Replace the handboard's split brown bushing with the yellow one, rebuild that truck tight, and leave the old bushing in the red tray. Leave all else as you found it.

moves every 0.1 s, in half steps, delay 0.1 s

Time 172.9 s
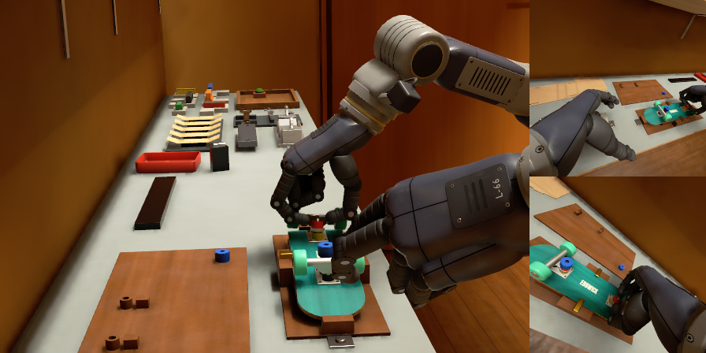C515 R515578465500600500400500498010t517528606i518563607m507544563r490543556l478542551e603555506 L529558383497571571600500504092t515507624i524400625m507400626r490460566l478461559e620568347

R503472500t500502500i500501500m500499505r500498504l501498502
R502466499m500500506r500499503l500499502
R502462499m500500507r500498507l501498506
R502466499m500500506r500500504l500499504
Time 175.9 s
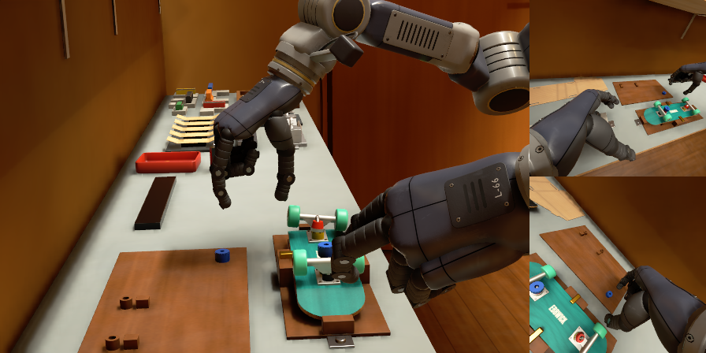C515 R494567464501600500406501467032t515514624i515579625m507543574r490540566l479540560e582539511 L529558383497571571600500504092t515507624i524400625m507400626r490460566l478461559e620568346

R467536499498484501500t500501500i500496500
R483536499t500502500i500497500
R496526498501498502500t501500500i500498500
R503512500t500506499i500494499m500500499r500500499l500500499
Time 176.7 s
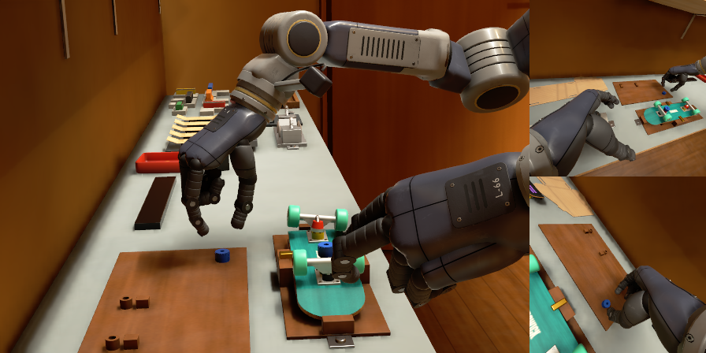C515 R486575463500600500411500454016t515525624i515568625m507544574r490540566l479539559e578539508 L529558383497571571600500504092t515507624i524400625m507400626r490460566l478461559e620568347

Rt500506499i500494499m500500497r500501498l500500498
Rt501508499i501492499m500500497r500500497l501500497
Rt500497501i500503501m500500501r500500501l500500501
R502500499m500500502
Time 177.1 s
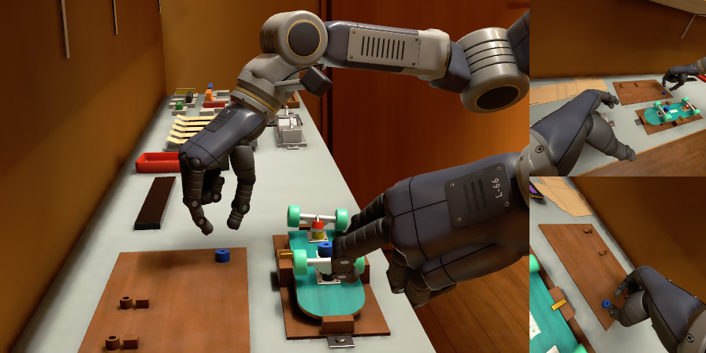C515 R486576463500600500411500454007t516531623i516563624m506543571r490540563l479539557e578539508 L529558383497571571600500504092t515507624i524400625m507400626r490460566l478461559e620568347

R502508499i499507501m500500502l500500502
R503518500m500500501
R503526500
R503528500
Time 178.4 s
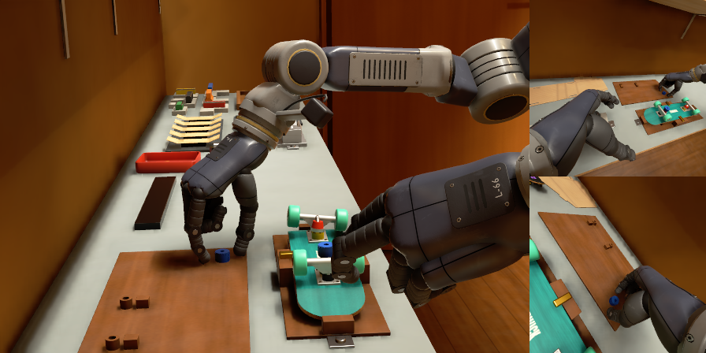C515 R486584463500600500411500455017t515525625i515570625m506543574r490540566l479539559e580542506 L529558383497571571600500504092t515507624i524400625m507400626r490460566l478461559e620568347

Rt500506499i500495500
Rt500506499i500495500
Rt500506500i500495500
Rt500504500i500494500
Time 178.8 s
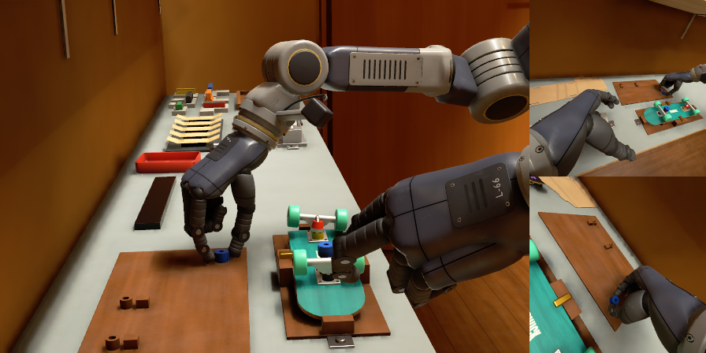C515 R486584463500600500411500455006t515532624i515564626m506543574r490540566l479539559e579542506 L529558383497571571600500504092t515507624i524400625m507400626r490460566l478461559e620568347

Rt500501499i500497499
Rt501505497i501493497m500500498r500500499l500500499
Rt501510496i502489496m500500497r500500497l500500497
Rt501511497l501500497
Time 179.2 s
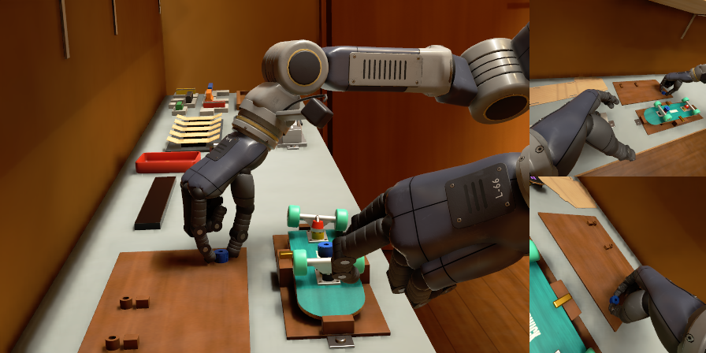C515 R486584463500600500411500454005t515533624i515562625m506543574r490540566l479539559e579542506 L529558383497571571600500504092t515507624i524400625m507400626r490460566l478461559e620568347

Rt501511497m500500497r500500497
Rm500500497r500500497l501501498
Rm500500497l500500498
Rm500500497r500500497l500500498
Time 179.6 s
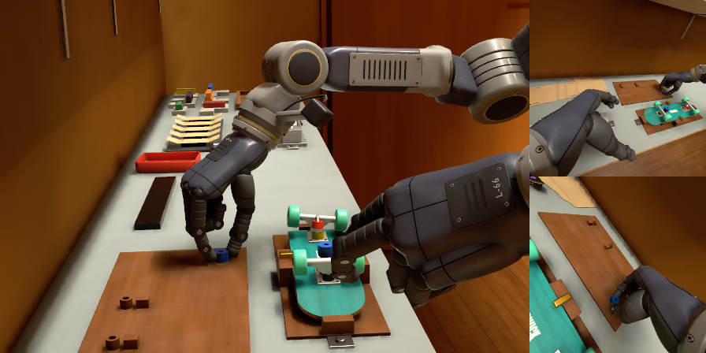C515 R486584463500600500411500455004t515534624i516561625m506544570r490540562l479539556e579542506 L529558383497571571600500504092t515507624i524400625m507400626r490460566l478461559e620568347

R502498499m500500497r500500497l500500498
R503492500
R501484502m500500497r500501498l500501498
R500480500
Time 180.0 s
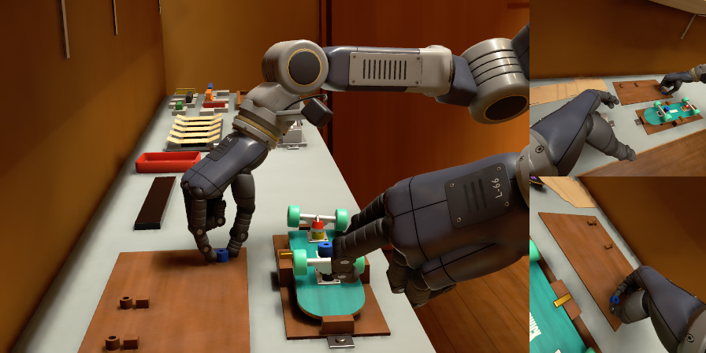C515 R486584463500600500411500454004t515534624i516561625m506544567r491540559l479540553e579542506 L529558383497571571600500504092t515507624i524400625m507400626r490460566l478461559e620568347

R502478499
R502468499m500501498r499501499l500501499e492484509
R504456499e492480512
R517454501e500486513
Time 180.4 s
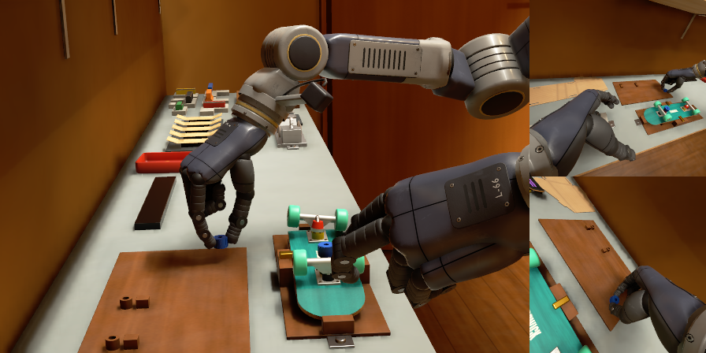C515 R486578463500600500411500455004t515534624i516561625m507544564r490541557l479541552e578540507 L529558383497571571600500504092t515507624i524400625m507400626r490460566l478461559e620568347

R534456502r500501499e513496518
R552470502e530510519
R569482504499502498500e547520518
R582488503e557526517
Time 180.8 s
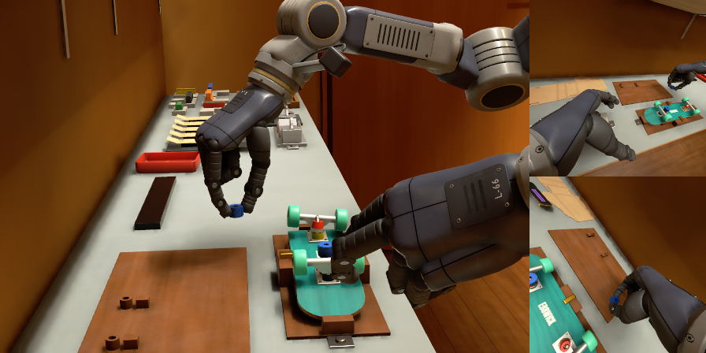C515 R493570463500600500411500454004t515534624i516561625m507545563r490542556l478541551e582539511 L529558383497571571600500504092t515507624i524400625m507400626r490460566l478461559e620568347

R586490502e559528513
R572492501500500500500e551524506
R554494501e539516503
R534502502
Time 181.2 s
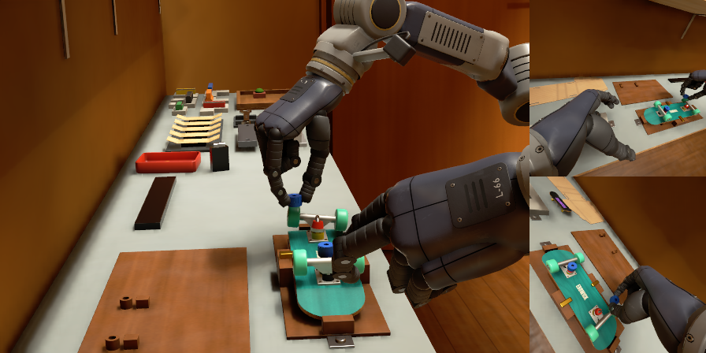C515 R510567464499600500410499456004t515534624i516561625m507545563r490542556l478541551e595545514 L529558383497571571600500504092t515507624i524400625m507400626r490460566l478461559e620568347

R518510500
R507508499
hold
hold
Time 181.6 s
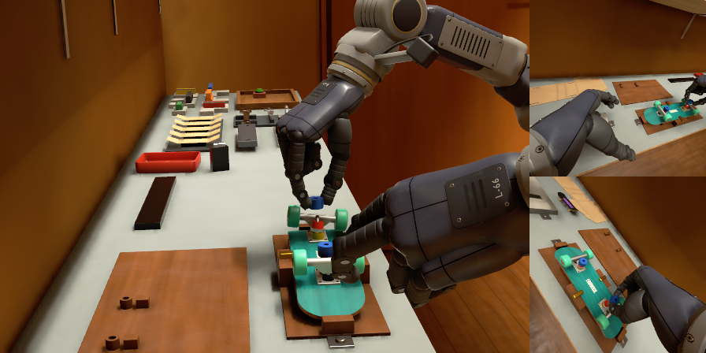C515 R515569464500600499410500455004t515534624i516561625m507545563r490542556l478541551e599548513 L529558383497571571600500504092t515507624i524400625m507400626r490460566l478461559e620568346

hold
hold
R503506500
R506514500
R504512502500502500500
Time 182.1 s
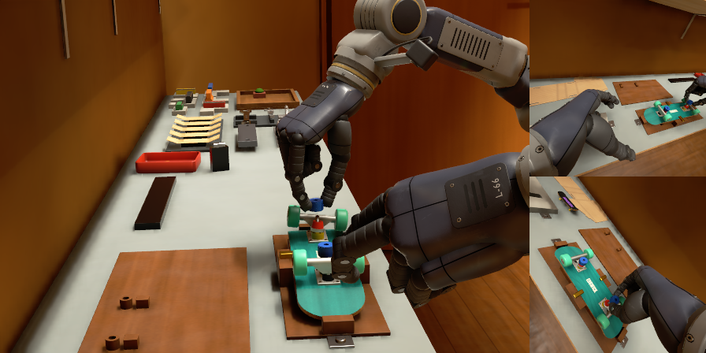C515 R515570464500600500411500455004t515534624i516561625m507545563r490542556l478541551e599548513 L529558383497571571600500504092t515507624i524400625m507400626r490460566l478461559e620568346

R503506500
R503506500
hold
R502502499
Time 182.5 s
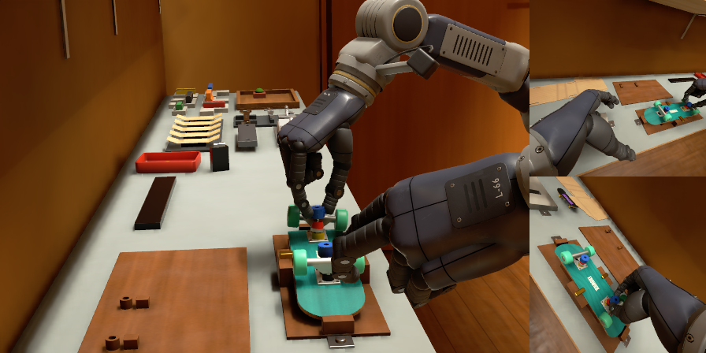C515 R515572465500600499410500456004t515534624i516561625m507545563r490542556l478541551e601549512 L529558383497571571600500504092t515507624i524400625m507400626r490460566l478461559e620568346

R502500499
hold
hold
R502500499t501512496i502488496r500501499
R502502499500506500500t501513496
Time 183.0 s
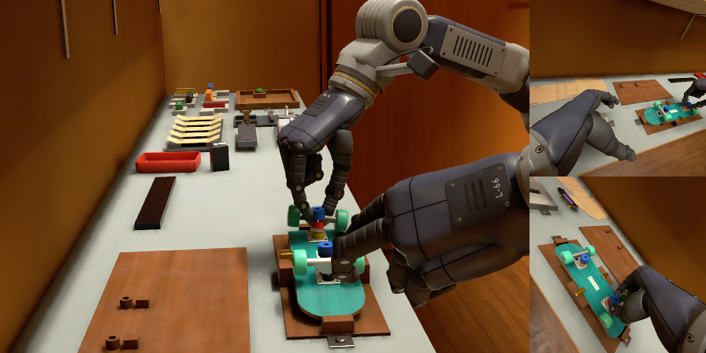C515 R515572464500600499410500456004t515534624i516561625m507545563r490542556l478541551e601549512 L529558383497571571600500504092t515507624i524400625m507400626r490460566l478461559e620568346

R503504500500540500500i502487496
R502500499500578500500
R502500499500594500500e478526456
R502500499501598502500
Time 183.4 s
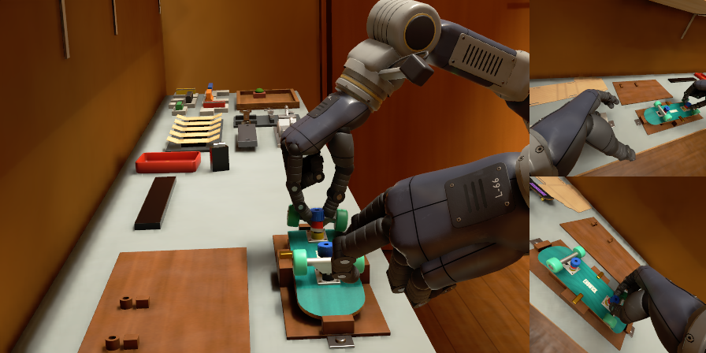C515 R515573464500600499401500485004t515534624i516561625m507545563r490543556l478541551e601553508 L529558383497571571600500504092t515507624i524400625m507400626r490460566l478461559e620568346

R502500499503598500500
R502500499502598499500e431496451
R502500499500598500500
R499496498501592502500
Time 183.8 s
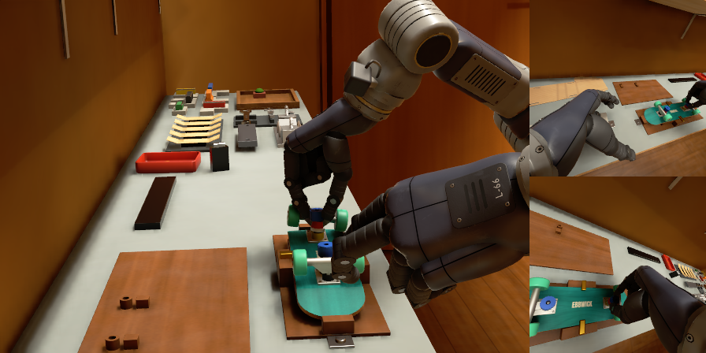C515 R515573464500600500418500557004t515534624i516561625m507545563r490543556l478541551e590555497 L529558383497571571600500504092t515507624i524400625m507400626r490460566l478461559e620568347

R493490492498562504500e468514417
R499496496498530501500e513540396
R508502503500516497500t504513496e525534412
R508502503502514499500e514516437
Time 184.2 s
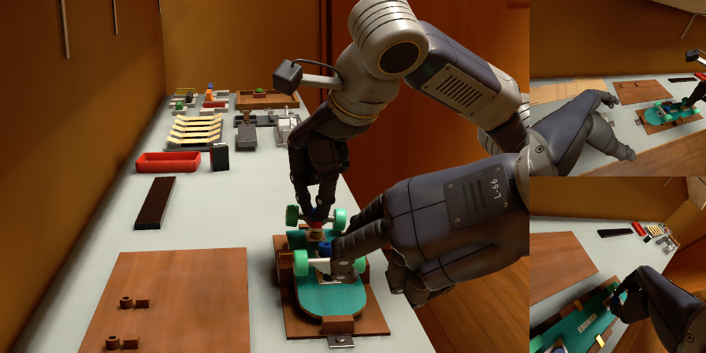C515 R514572464499600499454500589004t513534624i516562625m507545563r490543556l478541551e584559479 L529558383498571571600500504092t515507624i524400625m507400626r490460566l478461559e620568347

R503500503503514500500t503511497i501489497e506508452
R501500502502514499500t502512496i501487496e502504456
R501500502500514500500t502513496e503502458
R503500500500516500500e503502461
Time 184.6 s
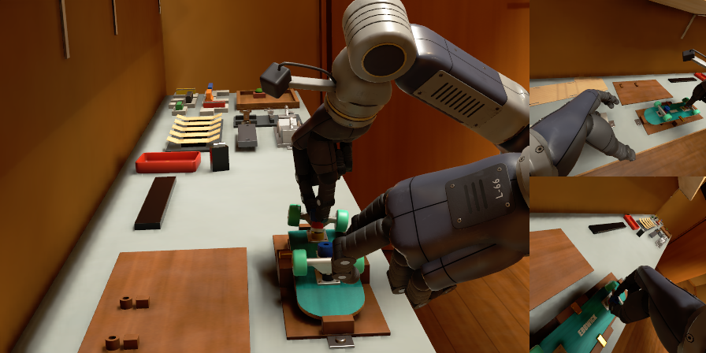C515 R515572464500600500464500593004t516534624i515561625m507545563r490543556l478541551e586561467 L529558383497571571600500504092t515507624i524400625m507400626r490460566l478461559e620568347

R503500500500516500500i502487496e500500463
R503500500500514500500e500498466
R503500500500514500500e500496466
R501500502500514500500e498496467
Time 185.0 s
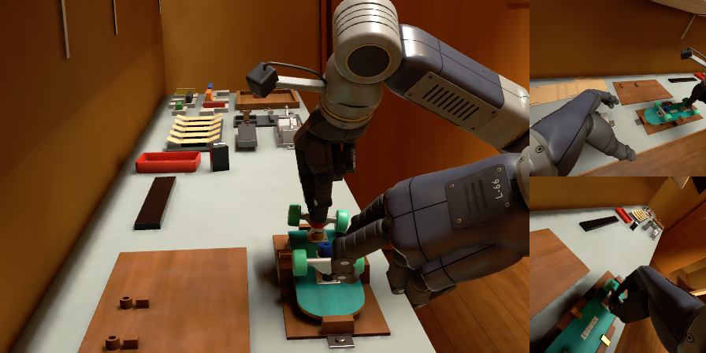C515 R515573464500600500475500597004t516534624i515562625m507545563r490543556l478541551e586561459 L529558383497571571600500504092t515507624i524400625m507400626r490460566l478461559e620568347

R501500502501520502500e496492461
R501500502501536502500e492482436
R501500502500550500500e485466415
R503500500500556500500e476456415
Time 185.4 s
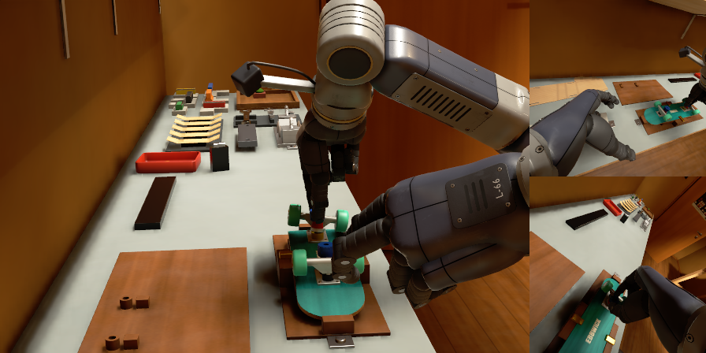C515 R515572464500600500494500600004t516534624i515561625m507545563r490543556l478541551e585559448 L529558383497571571600500504092t515507624i524400625m507400626r490460566l478461559e620568347

R504500502500568500500e465436414
R503500503500582500500t500512496i502488496e449412414
R503500500500564500500t500506498i501494498e458420439
R504498499500528500500t499500500i500501500
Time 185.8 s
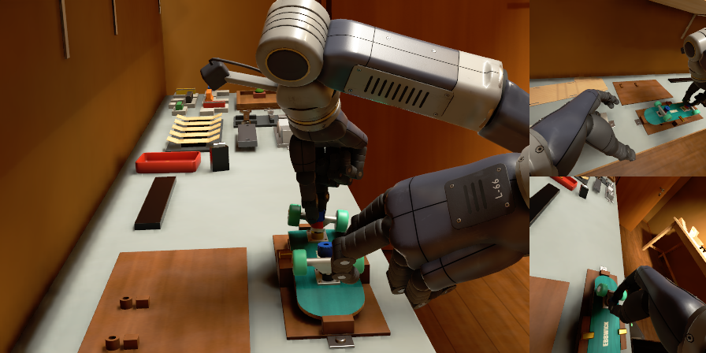C515 R515573464500600500545500589004t516534624i515561625m507545563r490543556l478541551e577544429 L529558383497571571600500504092t515507624i524400625m507400626r490460566l478461559e620568347

Rt500498500i500501500e495486491
Rt500497500i499503500
R504498502500472500500t500497500i499504500e521508484
R503498503500426500500t500497500e557536480
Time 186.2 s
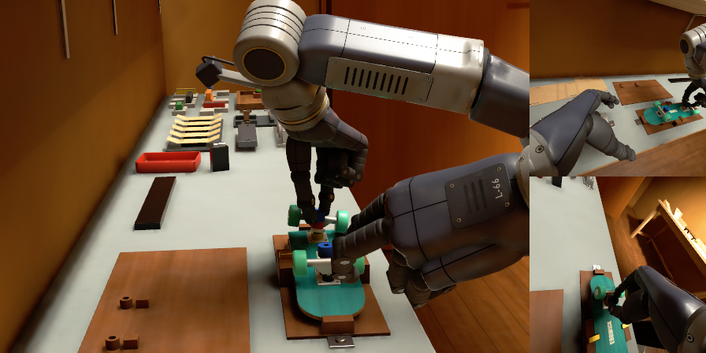C515 R515572464500600500556500583007t516531624i515563626m507545563r490543556l478541551e575539425 L529558383497571571600500504092t515507624i524400625m507400626r490460566l478461559e620567347

R503498503500400500500t500497500i500502500m500500502r500499501l500499501
R503496503500392500500m500500504r500499502l500499504
R501496502500392500500t499498500m500499504r500498506l500499503
R501498502500392500500m500499507r500499504l501499506
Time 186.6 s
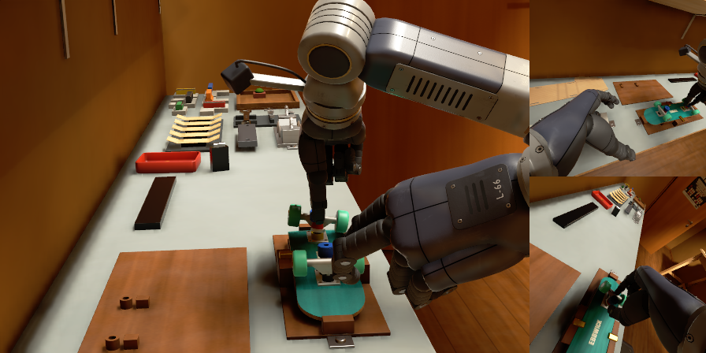C515 R515572464500600500491500600012t516528624i515567626m507545565r490542557l478541552e590550424 L529558382497571571600500504092t515507624i524400625m507400626r490460566l478461559e620568347

R503498500500392500500m500500505
R503498500500392500500m500501504r500498503l501499504e536536548
R501498502500392500500m500500502r500498503l500500502
R501498502500392500500m500500502r500499503
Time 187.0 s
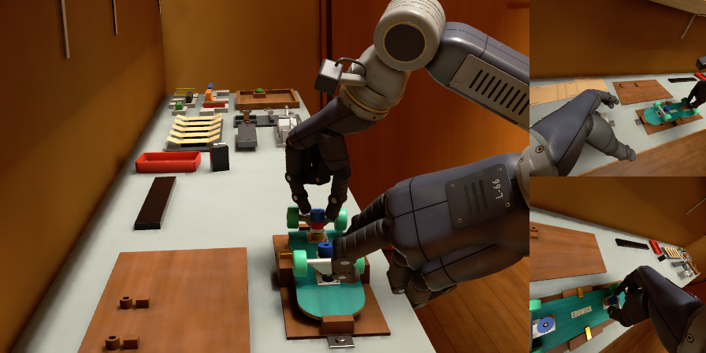C515 R515572464500600500420500560013t515527624i515567626m507544571r490540561l479539558e602561435 L529558383497571571600500504092t515507624i524400625m507400626r490460566l478461559e620568347

R501498502499392498500l500500501
R503498500497392500500m499500502r500501501
R503500500497392500500r500501501e432480519
R501500502499390498500r500501501
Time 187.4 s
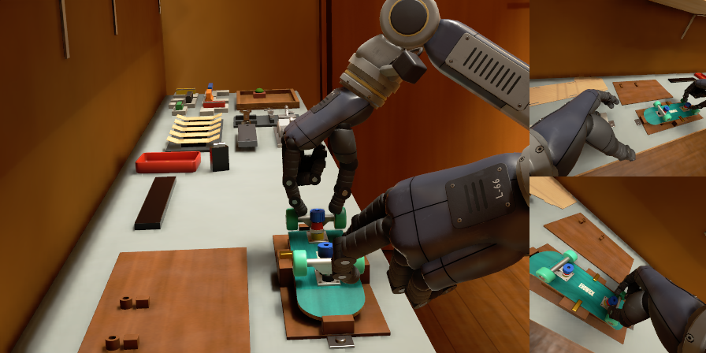C515 R515571464500600500402500482013t515527624i515567626m507544573r490539564l479539560e597562443 L529558383497571571600500504092t515507624i524400625m507400626r490460566l478461559e620568347

R501500502498408501500m500500501r500500501
R501500502498436501500
R503500500499452498500
R503498500499456498500
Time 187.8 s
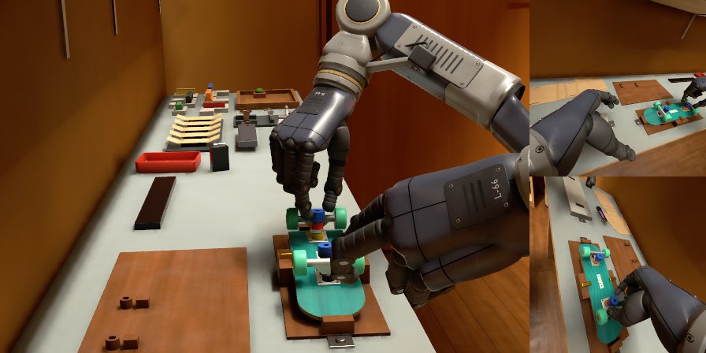C515 R515571464500600500435500424013t515527624i515567626m506543574r490540566l479539560e583557448 L529558383497571571600500504092t515507624i524400625m507400626r490460566l478461559e620568347

R501498502500458500500e476492534
R498498501501460502500e491506569
R501500502500462500500e502512591
R504502502499466498500e504504587
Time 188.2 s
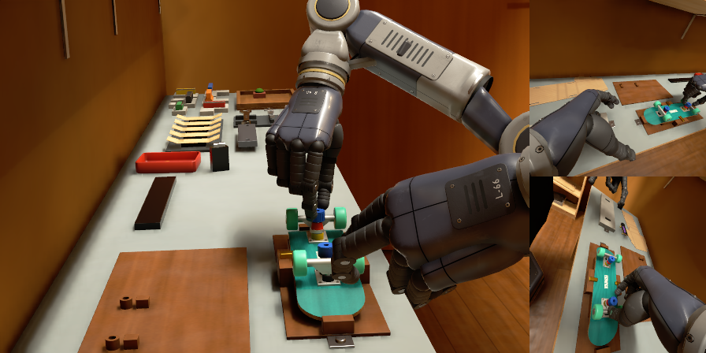C515 R515571464499600501463500407013t515527624i515567626m506543574r490540566l479539560e578556457 L529558383497571571600500504092t515507624i524400625m507400626r490460566l478461559e620568347

R503502500499466498500e499496575
R502500499498464501500e494488566 Le497500497
R502500499498464501500e491484560
R502500499500456500500e485472566
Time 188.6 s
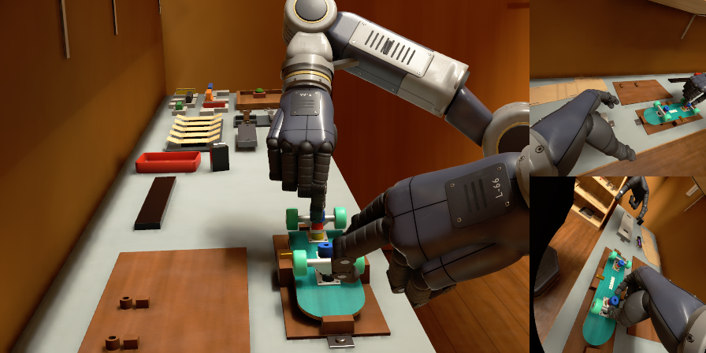C515 R515572464500600500490500400013t515527624i515567626m506544574r490540566l479539560e578556475 L529558383497571571600500504092t515507624i524400625m507400626r490460566l478461559e620568347

R502500499500440500500e473456576
R502500499500430500500t500501500i500498500e465440578
R502502499500422500500t500505500i500494500e455422571
R504502499500412500500e446404554
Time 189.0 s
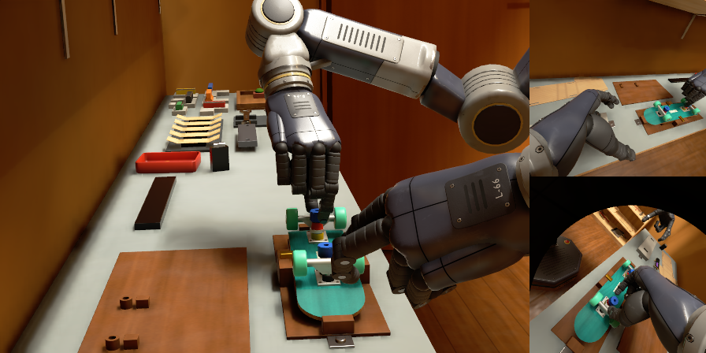C515 R515572464500600500533500406013t515527624i515567626m506544574r490540566l479539560e573546491 L529558383497571571600500504092t515507624i524400625m507400626r490460566l478461559e620568347

R503500500499424498500t500504500i501494500e451410532
R503498500499460498500t500504500i501494500
Rt500499500i501498499
Rt500505499i500494498m500500499l500500499
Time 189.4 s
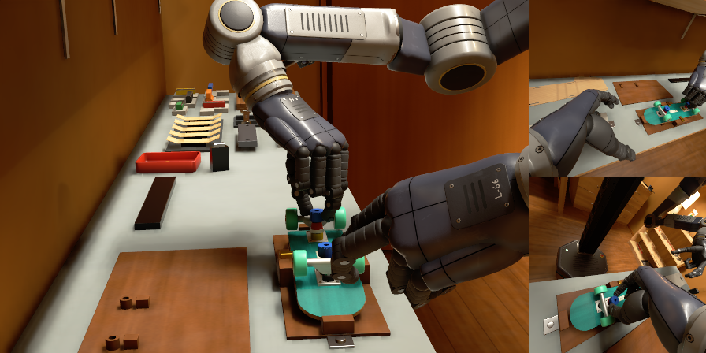C515 R515572464501600500575500434006t515531625i516561626m506544574r490540566l479539560e564530499 L529558383497571571600500504092t515507624i524400625m507400626r490460566l478461559e620568347

Rt501511496i502489496m500500497r500500498l500500497
R502500499500516500500t501516495i502486495r500500497l501500497e509500511
R502500499501560502500m500500497
R503500500501594502500i502486495m500500497r500500497l501501497e567550540
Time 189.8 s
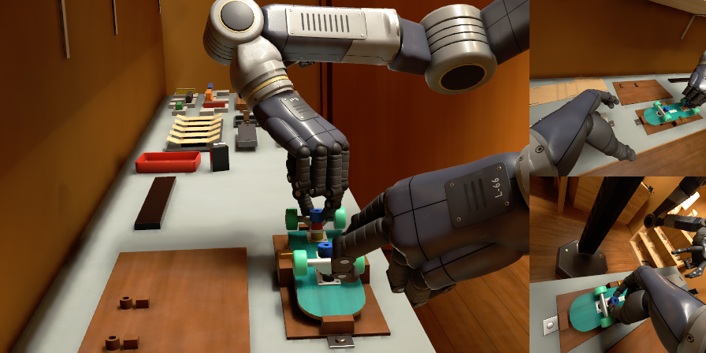C515 R515572464501600500572500431005t515532624i516560625m506544572r490540564l479539557e564530500 L529558383497571571600500504092t515507624i524400625m507400626r490460566l478461559e620568347

R504500502498606501500t502513496i501488496m500500497r500500497
R503498500498608501500i502487496m500500497
R503498500500610500500t504514496m500500497r500500497l500500498
R503500500500610500500m500500497l500500498e583560492
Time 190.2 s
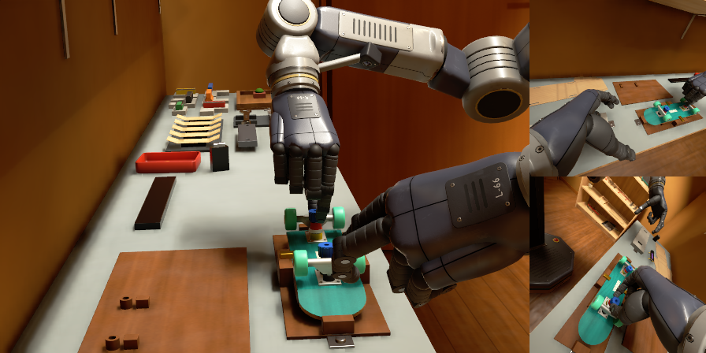C515 R515572464500600500503500400004t514532624i516559625m506544569r491540561l479540555e581544506 L529558383497571571600500504092t515507624i524400625m507400626r490460566l478461559e620568347

R502500499500608500500m500500497r500501497l500500498
R502500499500608500500
R502500499500608500500m500500497l500501499
R502500499500608500500t504514496r499501499l500501499
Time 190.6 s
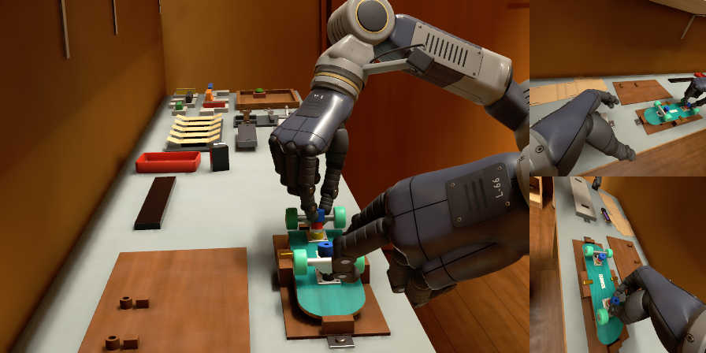C515 R515572464500600500428500431004t514533624i516559626m506544565r491540558l479540552e598556501 L529558383497571571600500504092t515507624i524400625m507400626r490460566l478461559e620568347

R502500499500608500500
R504500499500608500500
R504500499502608499500m500501499r500501499l500501499e467500471
R502500499502608499500
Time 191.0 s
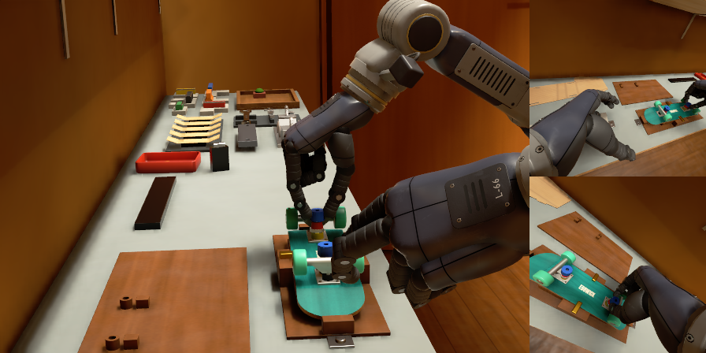C515 R515572464500600499402500517004t515534624i516560626m506544563r490541557l478541552e600563488 L529558383497571571600500504092t515507624i524400625m507400626r490460566l478461559e620568347

R502500499502608499500
R504498499502596499500
R503498497502564499500
R503498497502536499500
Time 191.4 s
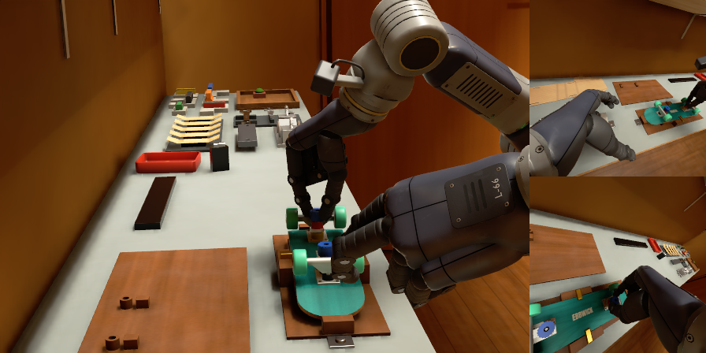C515 R515572464499600499435500576004t516534624i516561626m506545562r490542556l478542551e589560483 L529558383497571571600500504092t515507624i524400625m507400626r490460566l478461559e620568347

R503496497500524500500t501511496i501487495r500501500e481496474
R502496499500524500500t501509497i501488496e497512439
R503498500500526497500t501510497i501487496e506516418
R504498499500524497500t502513496i502486495e505508424
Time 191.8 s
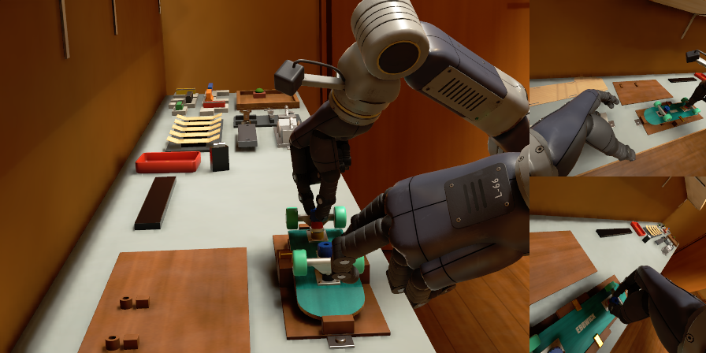C515 R515572464499600500455500589005t516533624i516560626m506545562r490543556l478542551e585560475 L529558383497571571600500504092t515507624i524400625m507400626r490460566l478461559e620568347

R504498499500524500500e504502431
R504500499500524500500e502498435
R503498500500532500500t501513496e495492425
R503498500500542500500e491482413
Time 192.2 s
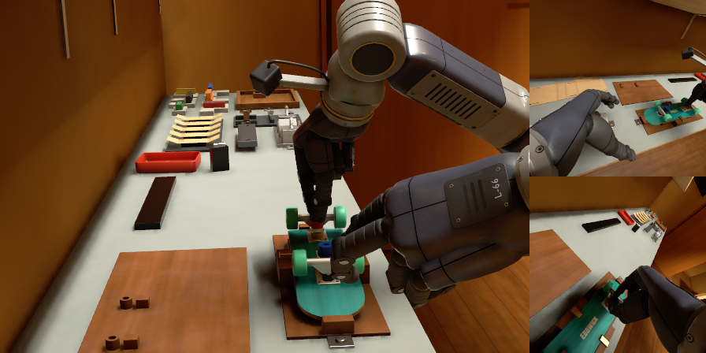C515 R515572464499600500473500596004t517533624i515560626m506545562r490543556l478542551e586561460 L529558383497571571600500504092t515507624i524400625m507400626r490460566l478461559e620568347

R504498499502548499500e485472412
R504498499502548499500e480464419
R503498500500556500500e473450420
R503498500500572500500t499513496e459426413
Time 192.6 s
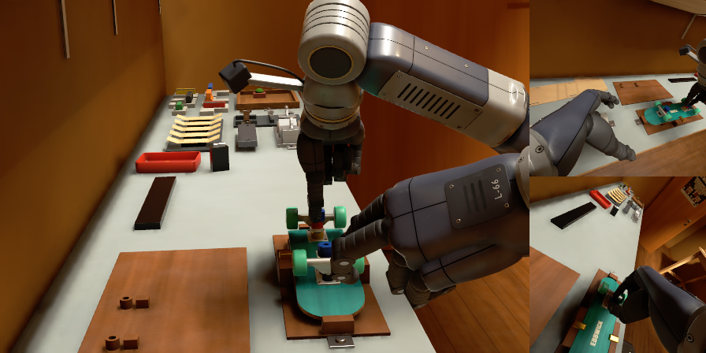C515 R515572464500600500508500600004t518533624i516560625m506545562r490543556l478542551e583556441 L529558383497571571600500504092t515507624i524400625m507400626r490460566l478461559e620568347

R504500499500580500500t499511497i502489497e449408420
R503498497500554500500t500504499i501496499e462430451
R503496497t500499500i500501500
Rt500498500i499502500e496490493
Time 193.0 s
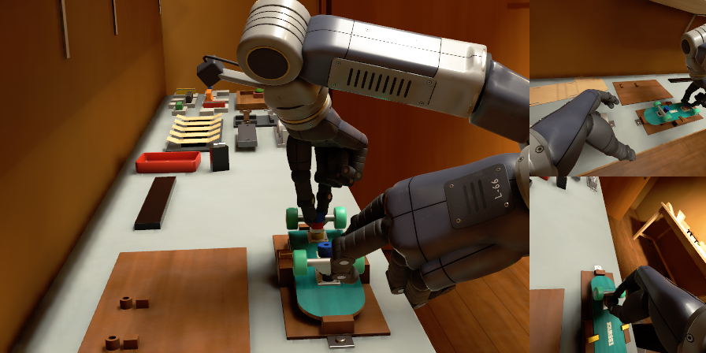C515 R515572464500600500555500584005t517533624i516560626m506545562r490543556l478542551e575540426 L529558383497571571600500504092t515507624i524400625m507400626r490460566l478461559e620568347

R504498502500494500500t500497500i499503500
R501496502500458500500t500497500i499504500e530512482
R500498503500416500500t499496500i500504500m500500502r500498503l500499501
R503498500500396500500t498498500m500499507r500498506l501498505e579562500
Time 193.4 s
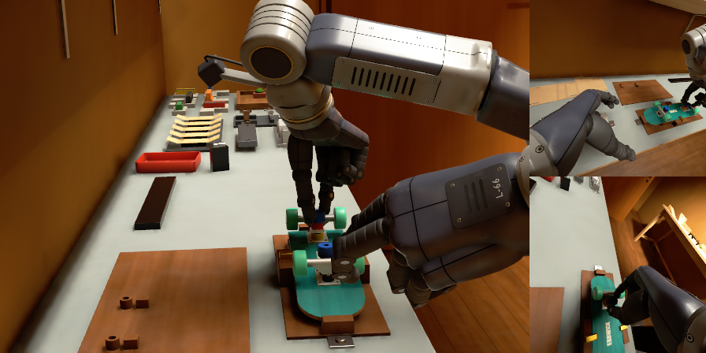C515 R515572464500600500544500590010t518529624i515564626m506545562r490543556l478542551e578540423 L529558383497571571600500504092t515507624i524400625m507400626r490460566l478461559e620568347

R503496500500392500500m500499505r500498506l500498504
R501496502500392500500m500499507r500500503l501498506
R501498502500392500500t499500500m500500505r500500502l500499504
R501498502500392500500m500500505r500500502l500499504
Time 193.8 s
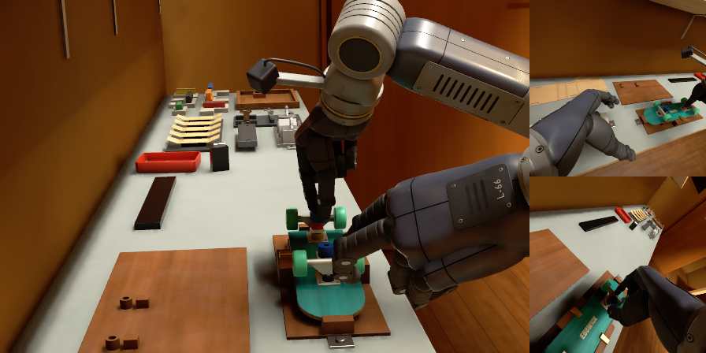C515 R515572464500600500465500594013t516527625i515567626m506544568r490540562l478540555e595554426 L529558383497571571600500504092t515507624i524400625m507400626r490460566l478461559e620568347

R501496502500392500500l500500502
R503496503500392500500m500500502r500500502
R503498503500392500500r500500502e489510536
R501502502499392498500
